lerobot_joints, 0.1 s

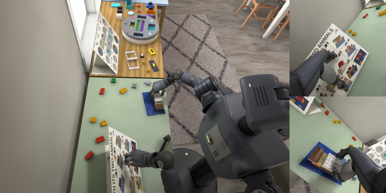R joints -48 10 58 124 65 -67 -35, 184 -487 67, 0 1 -100, 100 -8 0, 42, tips 14 17 124, 24 74 125, 6 74 124, -10 43 56, -22 42 51. L joints 42 10 -57 121 24 -99 37, 420 -60 201, 0 0 -100, -82 57 0, 96, tips 15 12 123, 21 -106 124, 4 -106 125, -13 -107 122, -28 -104 102. Torso joints 740. Base. Camera 533 179 1159, -20 -52 -83, -96 25 8
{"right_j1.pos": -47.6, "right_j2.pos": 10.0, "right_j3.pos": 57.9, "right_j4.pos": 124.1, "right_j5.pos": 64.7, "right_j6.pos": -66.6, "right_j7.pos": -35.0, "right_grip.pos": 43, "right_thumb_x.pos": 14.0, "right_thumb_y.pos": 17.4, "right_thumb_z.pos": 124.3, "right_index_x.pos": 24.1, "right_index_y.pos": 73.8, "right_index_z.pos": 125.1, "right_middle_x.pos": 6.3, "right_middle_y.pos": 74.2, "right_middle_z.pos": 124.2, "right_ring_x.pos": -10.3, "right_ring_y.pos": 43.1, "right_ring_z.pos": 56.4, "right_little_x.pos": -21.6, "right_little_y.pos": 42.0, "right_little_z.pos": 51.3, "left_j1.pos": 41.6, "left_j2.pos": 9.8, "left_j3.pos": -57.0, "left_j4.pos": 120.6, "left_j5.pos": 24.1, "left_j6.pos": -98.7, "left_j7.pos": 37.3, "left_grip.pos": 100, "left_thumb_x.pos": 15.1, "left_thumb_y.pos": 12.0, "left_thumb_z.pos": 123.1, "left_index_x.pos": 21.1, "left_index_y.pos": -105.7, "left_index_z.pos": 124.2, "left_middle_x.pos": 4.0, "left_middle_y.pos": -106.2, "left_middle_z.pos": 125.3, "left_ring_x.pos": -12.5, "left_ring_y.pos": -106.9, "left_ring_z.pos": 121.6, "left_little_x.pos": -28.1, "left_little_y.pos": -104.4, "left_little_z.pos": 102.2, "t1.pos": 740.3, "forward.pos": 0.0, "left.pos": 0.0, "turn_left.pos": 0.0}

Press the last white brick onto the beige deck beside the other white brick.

{"right_j1.pos": -47.8, "right_j2.pos": 10.2, "right_j3.pos": 58.2, "right_j4.pos": 124.5, "right_j5.pos": 64.9, "right_j6.pos": -67.1, "right_j7.pos": -34.5, "right_grip.pos": 44, "right_thumb_x.pos": 13.9, "right_thumb_y.pos": 15.9, "right_thumb_z.pos": 124.3, "right_index_x.pos": 24.0, "right_index_y.pos": 75.4, "right_index_z.pos": 125.1, "right_middle_x.pos": 6.2, "right_middle_y.pos": 75.8, "right_middle_z.pos": 124.2, "right_ring_x.pos": -10.6, "right_ring_y.pos": 42.4, "right_ring_z.pos": 55.9, "right_little_x.pos": -21.4, "right_little_y.pos": 41.2, "right_little_z.pos": 51.2, "left_j1.pos": 41.6, "left_j2.pos": 9.8, "left_j3.pos": -57.0, "left_j4.pos": 120.7, "left_j5.pos": 24.2, "left_j6.pos": -98.7, "left_j7.pos": 37.3, "left_grip.pos": 100, "left_thumb_x.pos": 15.1, "left_thumb_y.pos": 12.0, "left_thumb_z.pos": 123.1, "left_index_x.pos": 21.1, "left_index_y.pos": -105.7, "left_index_z.pos": 124.2, "left_middle_x.pos": 4.0, "left_middle_y.pos": -106.2, "left_middle_z.pos": 125.3, "left_ring_x.pos": -12.5, "left_ring_y.pos": -106.9, "left_ring_z.pos": 121.6, "left_little_x.pos": -28.1, "left_little_y.pos": -104.4, "left_little_z.pos": 102.2, "t1.pos": 740.2, "forward.pos": 0.0, "left.pos": 0.0, "turn_left.pos": 0.0}
